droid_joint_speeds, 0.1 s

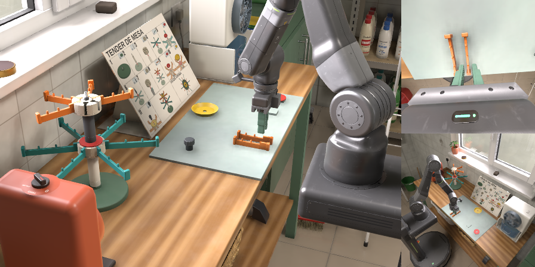R joints 23 39 116 0 25 -23, 345 -190 61, 0 0 -100, 0 -100 0, 18. Torso joints 537. Base. Camera 2 1255 859, 31 -82 -49, -94 -35 1

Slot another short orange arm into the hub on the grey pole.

[-0.01, 0.22, 0.00, -0.01, -0.22, 0.01, 0.83, 0.000, 0.000, 0.000, 0.00]
